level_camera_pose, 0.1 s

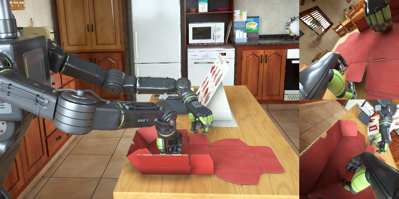R 34 501 1047, 0 100 0, 20 0 98, 32, tips 18 21 124, 21 68 124, 4 69 124, -12 72 122, -28 74 109. L 181 496 1242, 11 97 -21, -42 24 87, 29, tips 15 -16 107, 16 -77 108, 6 -44 75, -10 -40 66, -21 -39 60. Base. Camera 518, -1 27 96, 100 4 0
R508625512500600500520500598032t500500500i500500500m500500500r500500500l500500500 L545624560511597479458524587029t500500500i500500500m500500500r500500500l500500500 B500500500

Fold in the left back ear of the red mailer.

R508630512500600501519499598017t498506500i500501500m500501500r500500499 L545621558515595471458533585027t504498499r500500501
